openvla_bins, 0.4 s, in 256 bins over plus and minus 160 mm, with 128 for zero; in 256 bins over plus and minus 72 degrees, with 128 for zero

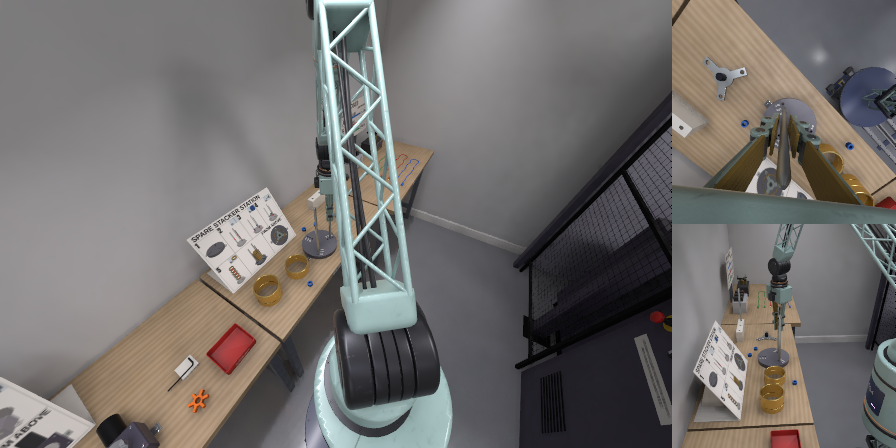R -31 -43 1076, 0 72 70, 8 70 -71, 19. Camera 908, 0 -72 -70

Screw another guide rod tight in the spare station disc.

128 128 128 128 124 124 0
